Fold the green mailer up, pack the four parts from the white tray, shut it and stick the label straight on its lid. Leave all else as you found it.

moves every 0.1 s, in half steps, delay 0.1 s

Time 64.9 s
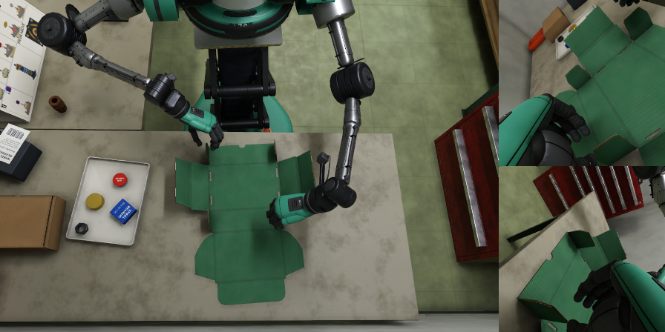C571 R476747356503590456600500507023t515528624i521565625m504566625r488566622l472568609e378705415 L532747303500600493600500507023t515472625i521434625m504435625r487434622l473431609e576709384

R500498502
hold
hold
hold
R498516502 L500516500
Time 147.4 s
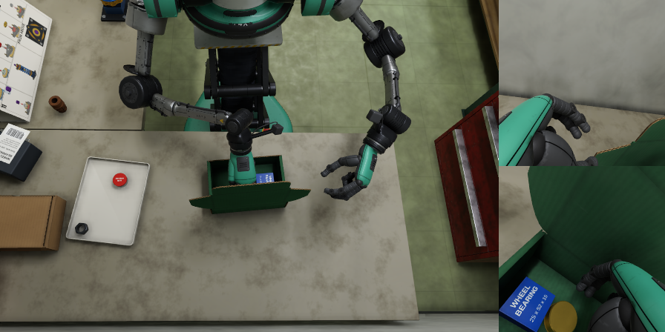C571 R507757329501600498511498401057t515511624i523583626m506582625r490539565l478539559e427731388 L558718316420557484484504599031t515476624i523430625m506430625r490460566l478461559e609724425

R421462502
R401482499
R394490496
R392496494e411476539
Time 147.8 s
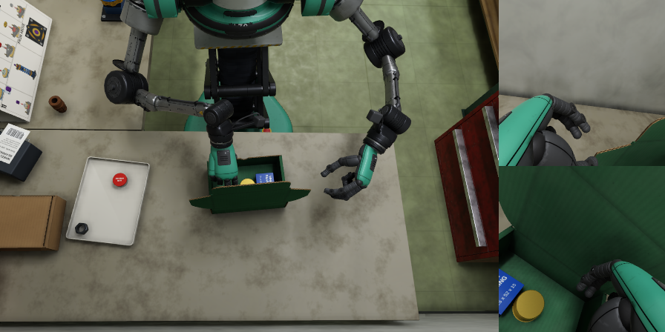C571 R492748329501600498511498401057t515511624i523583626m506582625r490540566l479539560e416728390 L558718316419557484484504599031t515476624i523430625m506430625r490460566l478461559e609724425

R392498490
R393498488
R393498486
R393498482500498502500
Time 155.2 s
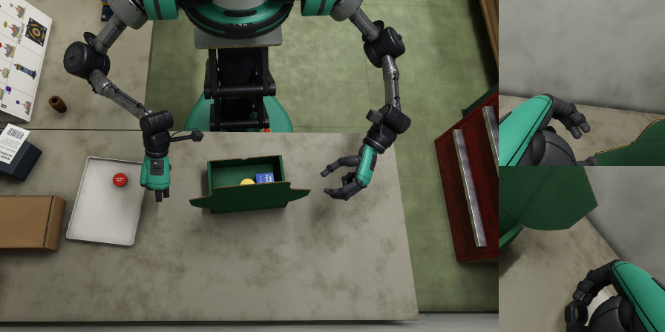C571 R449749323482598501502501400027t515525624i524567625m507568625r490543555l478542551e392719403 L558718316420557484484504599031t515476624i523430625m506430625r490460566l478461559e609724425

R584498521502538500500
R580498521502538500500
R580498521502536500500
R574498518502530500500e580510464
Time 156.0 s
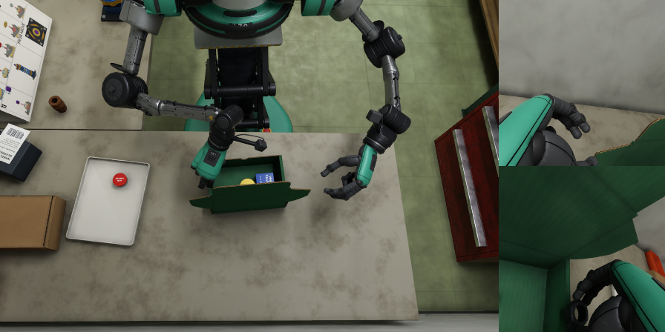C571 R482749331485599509458502409027t515525624i524567625m507568625r490543555l478542551e420720382 L558718316420557484484504599031t515476624i523430625m506430625r490460566l478461559e609724425

R581528513e560470470
R563544511e549500489
R538560506e532520503
R518566502500500498500e517524510
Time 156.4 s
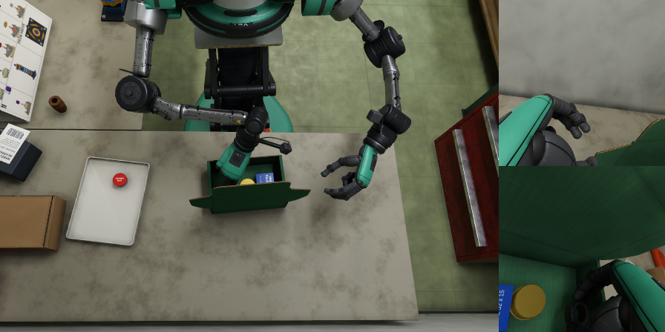C571 R497756333485598510456503410027t515525624i524567625m507568625r490543555l478542551e432713374 L558718316419557484484504599031t515476624i523430625m506430625r490460566l478461559e609724425

R506560501
R502546500
R500530502
R500518500
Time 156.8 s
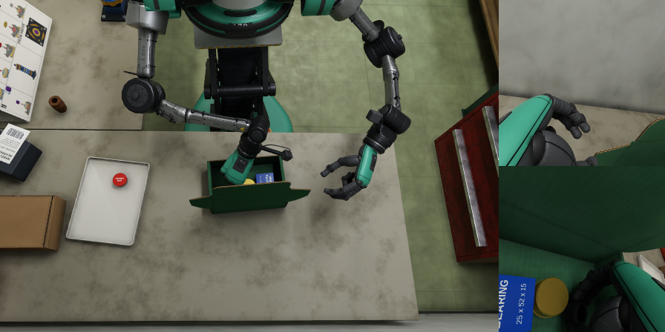C571 R499768333486598511456503410025t515526624i523564625m507568625r490543555l478542551e435718376 L558718316420557484484504599031t515476624i523430625m506430625r490460566l478461559e609724425

hold
hold
Rt500513497i500497500m499493498
hold
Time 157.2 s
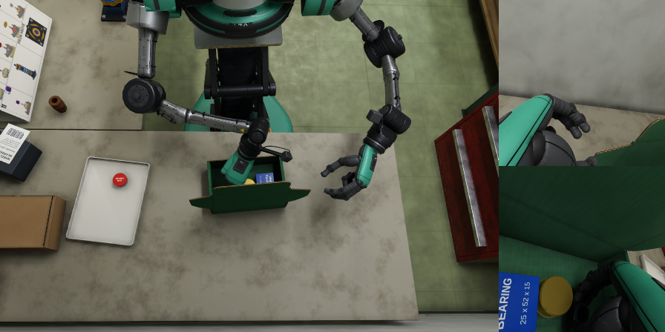C571 R499769333486598510456503410024t516526624i523563624m506568625r490543555l478542551e435719377 L558718316420557484484504599031t515476624i523430625m506430625r490460566l478461559e609724425

Rt500508498i500498500m500495499
Rt500501500i500500499m501499500
Rt500499500i500501499m501500500
Rt500498500i500502500m500501500
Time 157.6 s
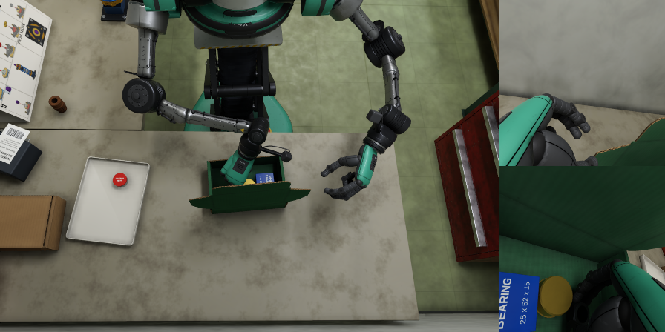C571 R499769333486598510456503410026t516525624i524563624m507569625r490543555l478542551e435719377 L558718316420557484484504599031t515476624i523430625m506430625r490460566l478461559e609724425

Rt500498499i500503500m500502499
Rt500498499i500503500m500503499
Rt500493500i500509500m500507500r500499502l500499501
Rt500492501i500512501m500508501r500498506l501497503
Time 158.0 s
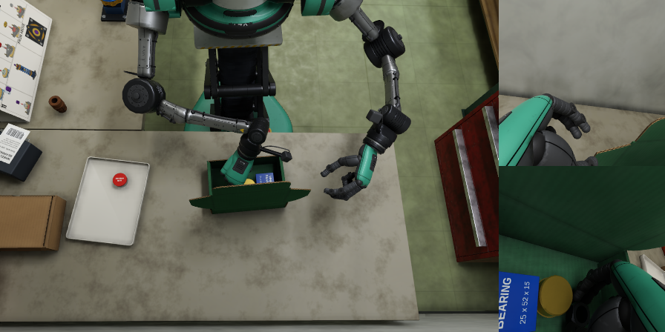C571 R498769333486598510456503410031t515523623i524566624m506571624r490543556l478542551e435719377 L558718316420557484484504599031t515476624i523430625m506430625r490460566l478461559e609724425

Rt500493501r500499504l500499504
Ri500506500r500497504l500499503
Ri500503500r500499505l500499506
hold
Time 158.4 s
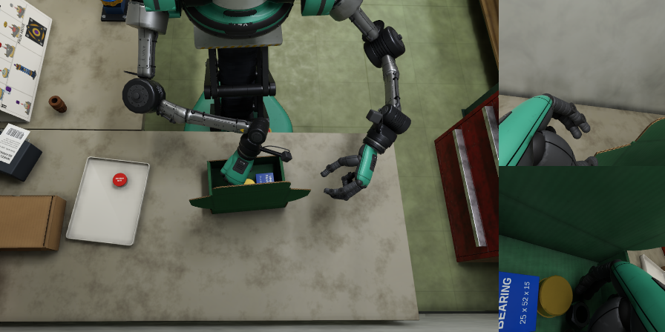C571 R498769333486598510456503410047t515516624i524578625m506578626r490540561l478540555e435719377 L558718316420557484484504599031t515476624i523430625m506430625r490460566l478461559e609724425

R500498502
R500490502r500500502
R500474500
R500450500
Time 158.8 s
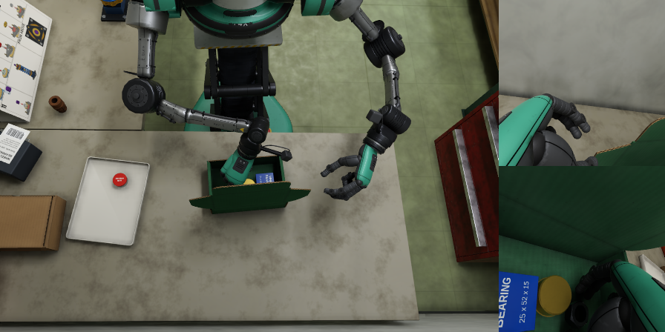C571 R498768333486598510456503410049t515515624i524579625m506578626r490540565l478539559e435719377 L558718316420557484484504599031t515476624i523430625m506430625r490460566l478461559e609724425

R496432498
R485422494e488468485
R469428491
R441446484
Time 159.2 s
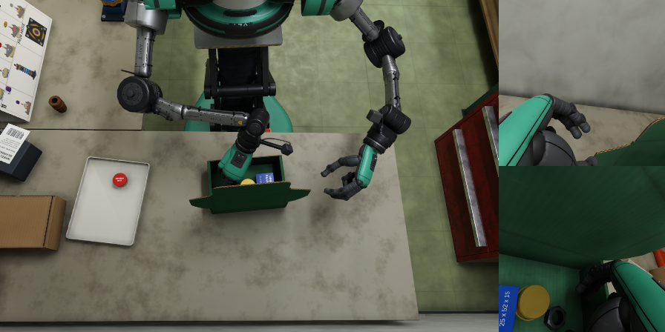C571 R496754332486599510456503410049t515515624i524579625m506578626r490540566l478539559e433714375 L558718316419557484484504599031t515476624i523430625m506430625r490460566l478461559e609724425

R418468477
R402484477
R395494483e413484525
R393498486e412482533
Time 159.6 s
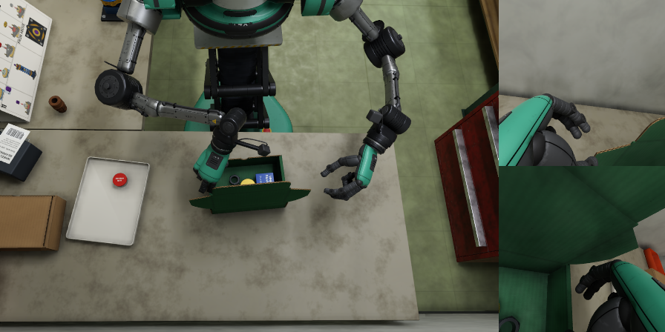C571 R479748328486598510456503410049t515515624i524579625m506578626r490540566l478539559e420710376 L558718316419557484484504599031t515476624i523430625m506430625r490460566l478461559e609724425

R393498486e415482539
R393498488500498500500e419482545
R394500493500492502500e418478553
R397502501498484502500e417472563
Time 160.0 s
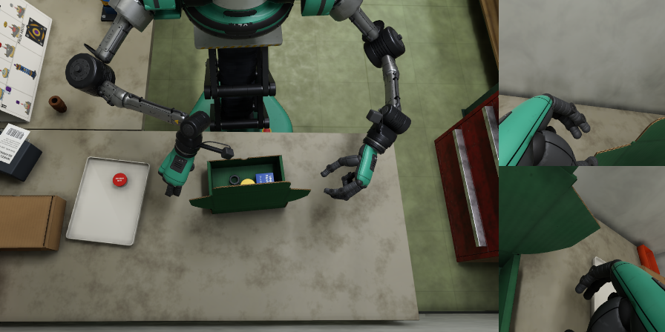C571 R456747326486598510458504410049t515515624i524579625m506578626r490540566l478539559e402707385 L558718316419557484484504599031t515476624i523430625m506430625r490460566l478461559e609724425

R400502509498476500500
R402502515498468500500
R404502516498464502500
R404502518498464502500
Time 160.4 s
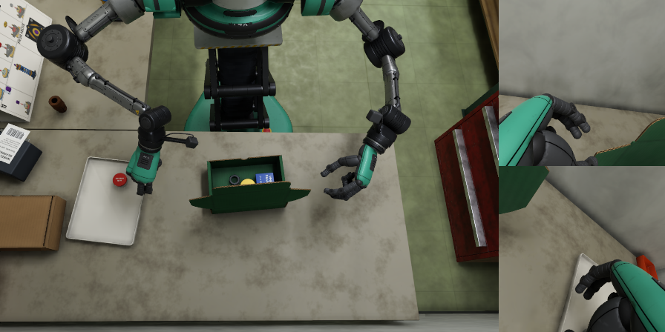C571 R435748328484599506476502403049t515515624i524579625m506578626r490540566l478539559e384700401 L558718316419557484484504599031t515476624i523430625m506430625r490460566l478461559e609724425

R406502518498464500500
R409502518498464500500
R420502515498468500500
R438502511498478500500
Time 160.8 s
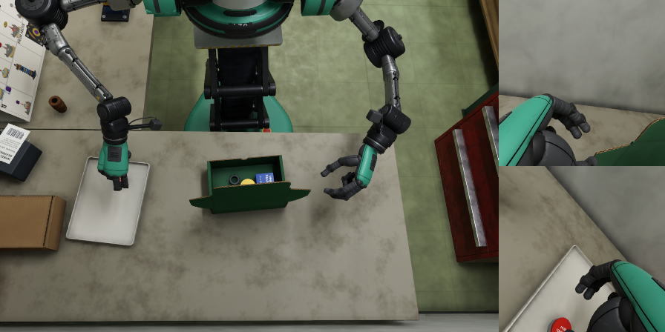C571 R416749331482598501502501400049t515515624i524579625m506578626r490540566l478539559e373688421 L558718316419557484484504599031t515476624i523430625m506430625r490460566l478461559e609724425

R461500506498486500500
R482500502
hold
hold
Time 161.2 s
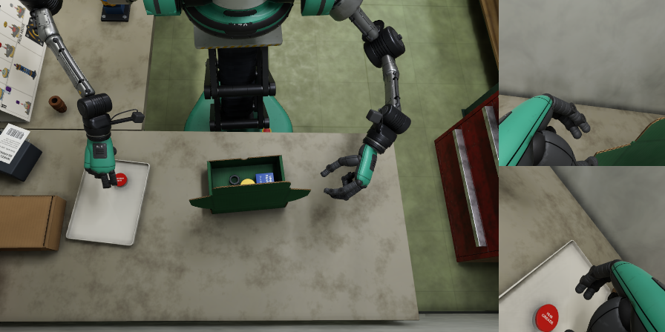C571 R408749333483598498511500401049t515515624i524579625m506578626r490540566l478539559e371681429 L558718316420557484484504599031t515476624i523430625m506430625r490460566l478461559e609724425

R500518502t500499500i500501500m500501500
R500536502t500497500i500503500m500504500
R500556502
R500566502
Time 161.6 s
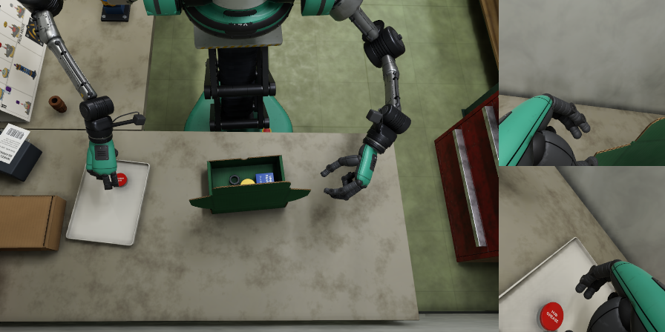C571 R408754333483598498511500401052t515514624i524580625m506581626r490540566l478539559e371682428 L558718316420557484484504599031t515476624i523430625m506430625r490460566l478461559e609724425

R500564502
R500552502
R498536502
R500526500
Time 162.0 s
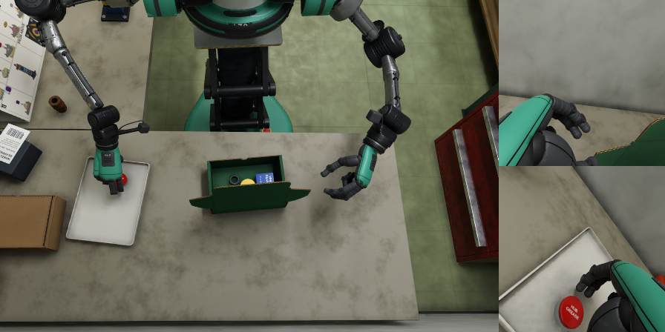C571 R408767333483598498511500401055t515512624i524582625m507582625r490540566l478539559e372686425 L558718316420557484484504599031t515476624i523430625m506430625r490460566l478461559e609724425

R500514500
hold
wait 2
Rt500506500i500495500m500495500
hold
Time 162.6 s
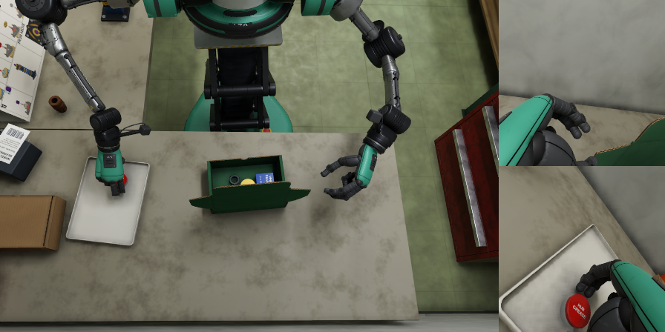C571 R408769333483598498511500401055t515512624i524582625m507582625r490540566l478539559e372687425 L558718316420557484484504599031t515476624i523430625m506430625r490460566l478461559e609724425

Ri500495500m500495500
Rt500504500i500495500m500495500
Rt500504500i500495500m500495500
Ri500496500m500495500
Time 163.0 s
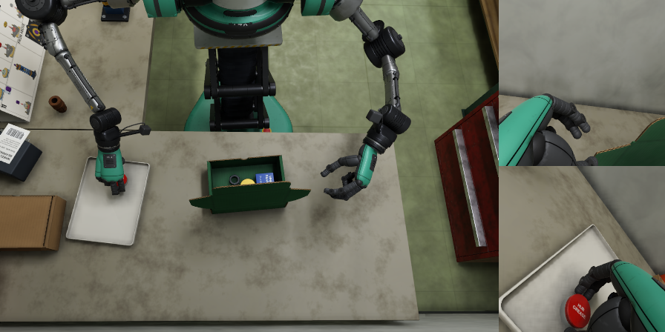C571 R408769333483598498511500401043t515518624i524576625m506576626r490540566l478539559e372687425 L558718316420557484484504599031t515476624i523430625m506430625r490460566l478461559e609724425

Rt500499500i500501500m500494500
Rt500502500i500499500m500499500
Rt500509499i499497500m500497499r500501499l501500499
Rt500513498i499495499m500497498r500500497l501501497
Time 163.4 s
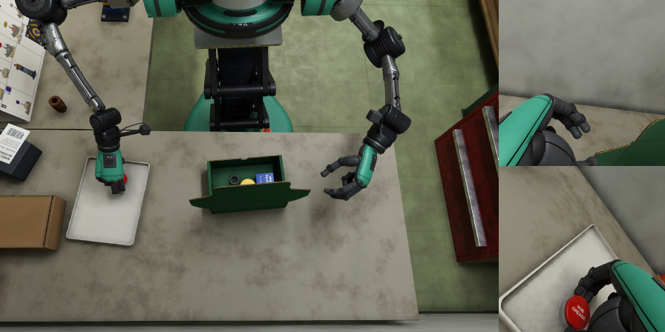C571 R408769333483598498511500401040t515518625i524574625m506572626r490540566l478539559e372687425 L558718316420557484484504599031t515476624i523430625m506430625r490460566l478461559e609724425

Rt500509498
Rt501509498m500495498r500500497
Rr500500497l500500498
Rl500500498
Rr500500497l500500498
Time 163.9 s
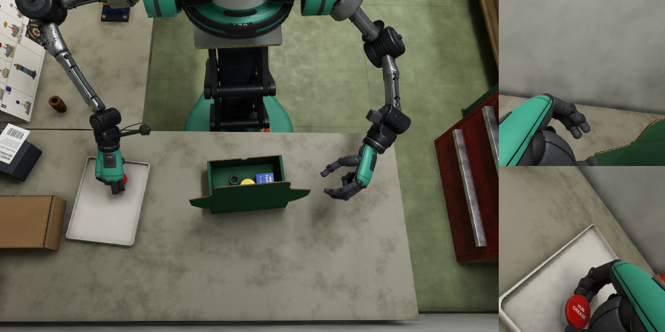C571 R408769333483598498511500401037t515520624i523573625m507573625r490540562l479540556e372687425 L558718316420557484484504599031t515476624i523430625m506430625r490460566l478461559e609724425

R500494500t500510499i500495500r500500497l500501498
R500486500
R504470498500498500500t500510498r500501498l500501498
R510450497500496500500l500501498
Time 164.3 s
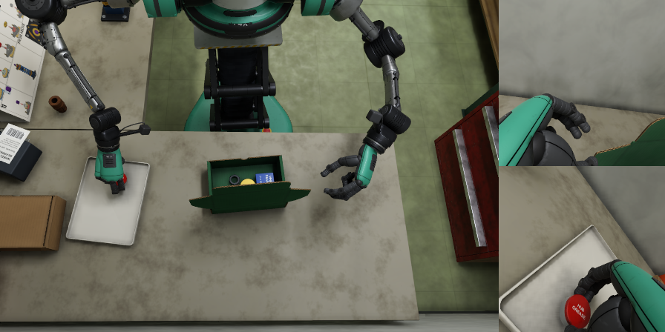C571 R408768333483598498511500401037t516521624i524573626m507573625r491540559l479541553e372687425 L558718316420557484484504599031t515476624i523430625m506430625r490460566l478461559e609724425

R527438495500494500500i499495499r499501498
R549440495500490502500r499501499
R573452496500486502500t500511498
R593468496500484502500r500502499l500500499
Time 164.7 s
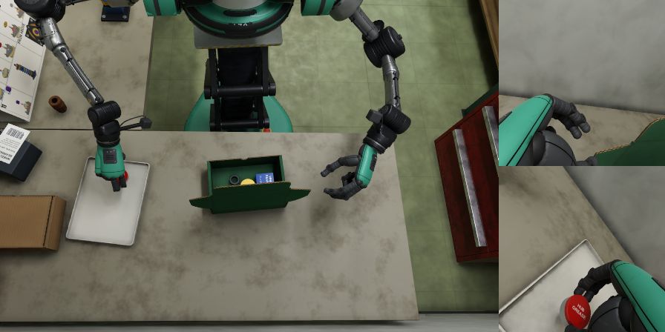C571 R414757332482598497515500401037t515521624i524573626m507573625r490541557l478542552e372685425 L558718316420557484484504599031t515476624i523430625m506430625r490460566l478461559e609724425

R605480495500484502500
R611484498500486502500t501512498m499494499e523536440
R611484498498486502500i500494499
R609484496498484502500
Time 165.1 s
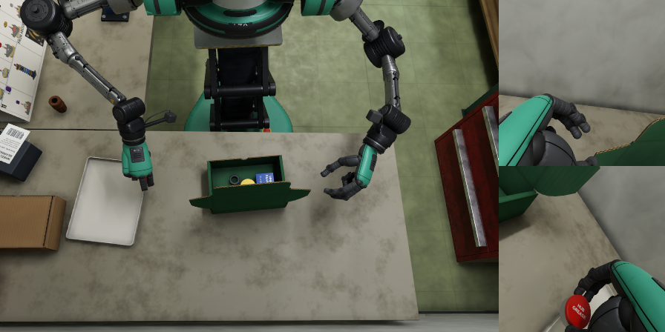C571 R435752331481598495526500404037t515521624i524573626m506573625r490543556l478542551e375692415 L558718316420557484484504599031t515476624i523430625m506430625r490460566l478461559e609724425

R609488494500484500500
R610490488500484500500
R608492484500484502500t500513498
R609494480500484502500
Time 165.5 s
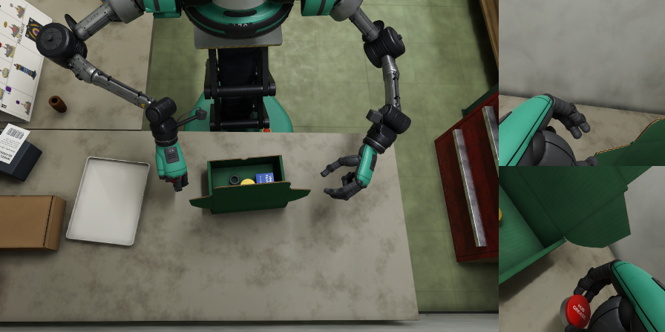C571 R458749329481598492537500407037t515521624i524572626m506572625r490543556l478542551e385701400 L558718316420557484484504599031t515476624i523430625m506430625r490460566l478461559e609724425

R606498483498486502500e573524436
R604502489498490500500e575518442
R589516496500494500500
R566536501500496500500
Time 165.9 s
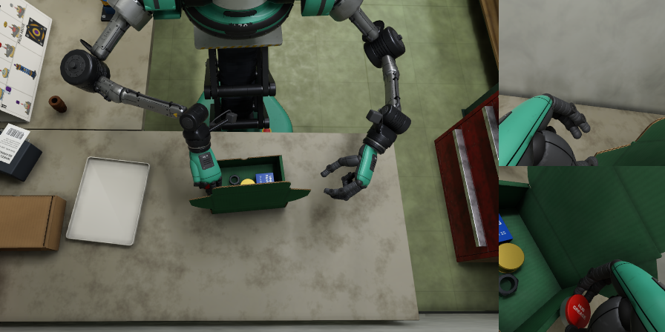C571 R480748325480597490546500411036t515521624i524572626m506573626r490543556l478542551e400707386 L558718316420557484484504599031t515476624i523430625m506430625r490460566l478461559e609724425

R538556504
R516568504
R504566500
R500558500
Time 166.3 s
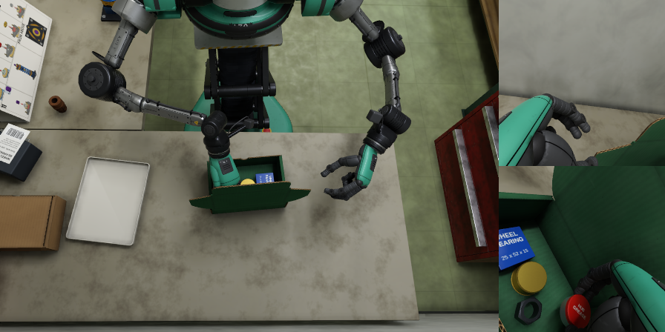C571 R490759325480597490548500412036t515521624i524572626m506573626r490543556l478542551e408713383 L558718316420557484484504599031t515476624i523430625m506430625r490460566l478461559e609724425

R500542500
R500526502
R498514502i498493498m501493498
hold
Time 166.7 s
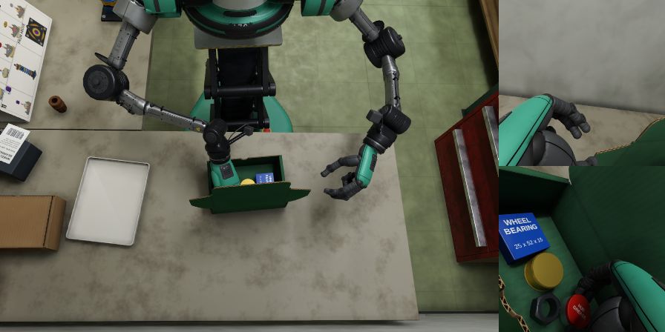C571 R490769325480597489548500412036t515521624i524572626m506573626r490543556l478542551e409716385 L558718316420557484484504599031t515476624i523430625m506430625r490460566l478461559e609724425

hold
hold
Rt501507499i500497500m500497499
Rt500501500i501500500m499500500
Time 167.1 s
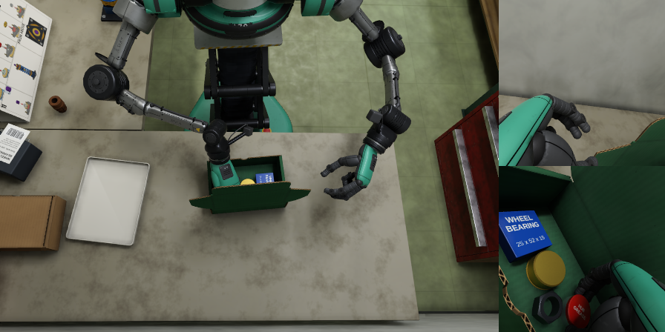C571 R490769325480597489548500412037t515521624i523572625m506572625r490543556l478542551e409716385 L558718316420557484484504599031t515476624i523430625m506430625r490460566l478461559e609724425

Rt500499500i500501500m500501500
Rt500498500i500502500m500502500
Rt500498500i499502500m500502500
Rt500497500i500503500m500503500
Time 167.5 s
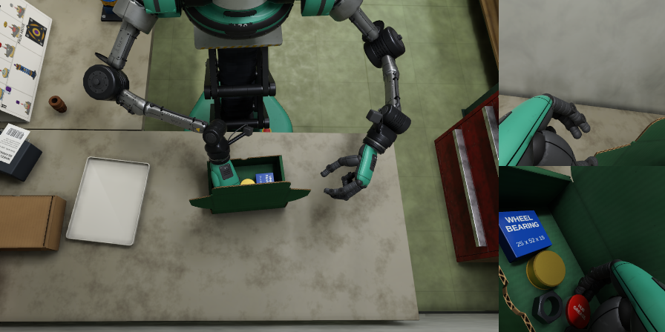C571 R490769325480597489548500412041t515519625i524574625m506575626r490543556l478542551e409716385 L558718316420557484484504599031t515476624i523430625m506430625r490460566l478461559e609724425

Rt500496500i500505500m500504500r500499504l500499503
Ri500503500
Rr500498507l501498506
Rl501499503
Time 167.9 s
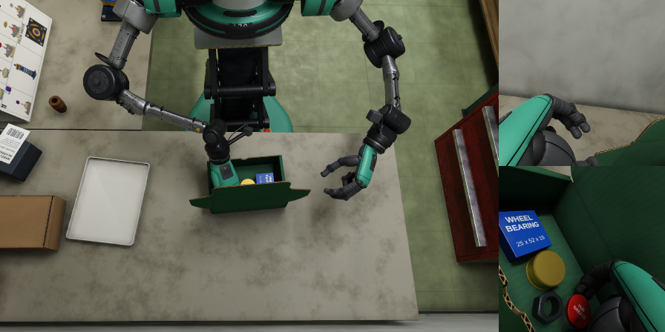C571 R490769325481597489548500412048t515515625i524578625m506579626r490542559l478540553e409716385 L558718316420557484484504599031t515476624i523430625m506430625r490460566l478461559e609724425

R500494500r500501503
R500486500r500500502l500500502
R500468500r500500502
R500444500r500499503e495476489
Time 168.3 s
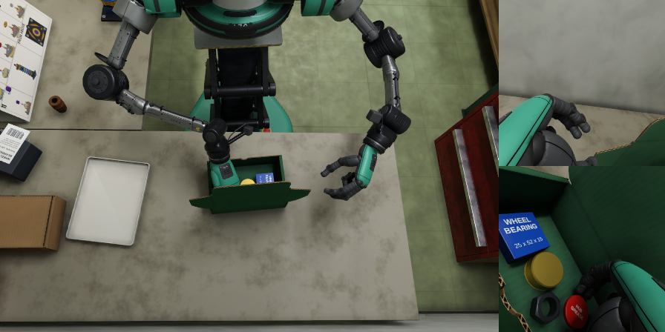C571 R490767325481598489548500412049t515515625i524578625m506579626r490541564l478539557e409716385 L558718316420557484484504599031t515476624i523430625m506430625r490460566l478461559e609724425

R498426500500502498500r500499501l500500502e491468487 L496496502500500496500
R494418501501504494500r500499501 L492488501499498492500
R486428502503508488500 L482476500496498483500
R476444501506512481500l501500501 L472466501493498473500
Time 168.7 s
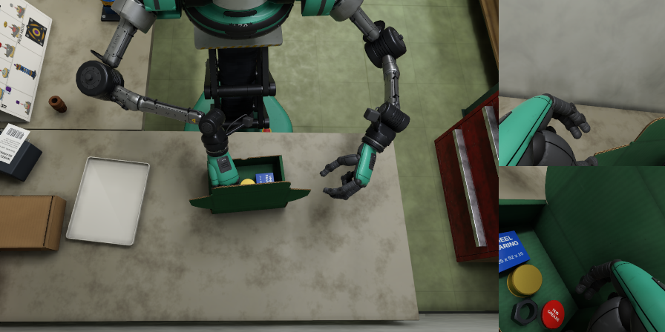C571 R489752325483598490546498411049t515515625i524578625m506579626r490540566l478539559e407711383 L557717316422560483483505598031t515476624i523430625m506430625r490460566l478461559e610723425

R466460502507516475500 L464462502494496465500
R462470502507518471500 L464458502492496463500
R462476502507520469500 L464458500492496465500
R462476502507520469500 L464458500492496465500
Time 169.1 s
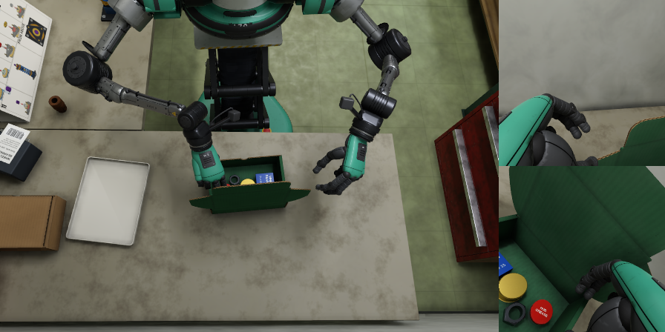C571 R483744326501600495534495406049t515515625i524578625m506579626r490540566l479539560e399708388 L550709316439576478483515597031t515476624i523430625m506430625r490460566l478461559e610718419

R461476504507520469500 L460460500492496465500
R461476504507518469500 L454464499492496463500
R462476502507518469500 L444472496492496463500
R462476500507518469500 L434478493492496465500
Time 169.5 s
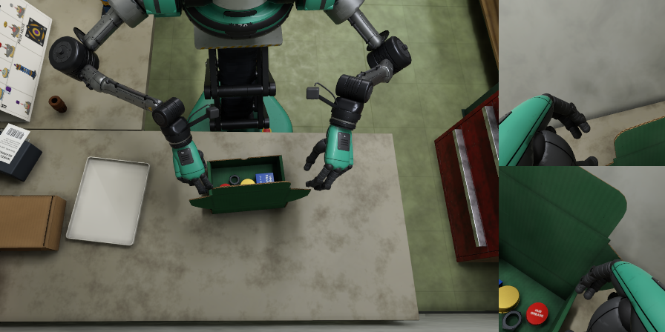C571 R476739327524597499519494402049t515515625i524578625m506579626r490540566l479539560e389706397 L542702316462588471486525596031t515476624i523430625m506430625r490460566l478461559e606713408

R460474494507514469500 L429484490494496465500
R459470488506508466500e463466542 L427486490492496465500
R458466479504504464500 L426488492492496465500
R457462473504502462500 L428492492494496467500
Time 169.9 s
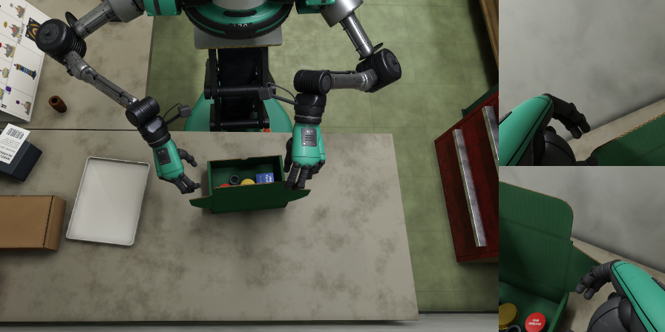C571 R469733325546589500509495401049t515515625i524578625m506579626r490540566l479539560e381701406 L528699314487593465490534594031t515476624i523430625m506430625r490460566l478461559e595709394

R461462470504502462500 L439506491495498475500
R464462462504502462500 L454524493496500485500
R471466453504500462500 L466540496499500494500
R480466442502500464500 L474546497
